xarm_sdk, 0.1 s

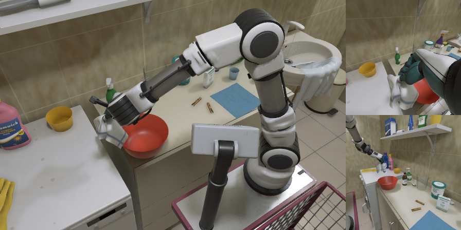R 669 332 259, 40 35 -84, 70 -71 3, 0, tips 13 39 124, 21 47 125, 3 50 126, -12 47 122. Camera -14 513 934, 59 -39 -71, -53 -85 2
arm.set_servo_cartesian([668.6, 332.4, 258.7, 177.8, -32.4, 45.5])
arm.set_gripper_position(0)
arm.move_thumb(12.9, 38.7, 123.8)
arm.move_index(21.5, 47.4, 124.7)
arm.move_middle(3.1, 50.2, 125.8)
arm.move_ring(-12.4, 47.3, 121.9)

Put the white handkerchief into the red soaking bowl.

arm.set_servo_cartesian([670.0, 282.0, 264.9, 178.1, -37.2, 42.3])
arm.move_thumb(20.6, 78.0, 100.9)
arm.move_index(17.5, 23.8, 111.0)
arm.move_middle(4.8, 37.3, 118.0)
arm.move_ring(-12.4, 47.4, 122.0)
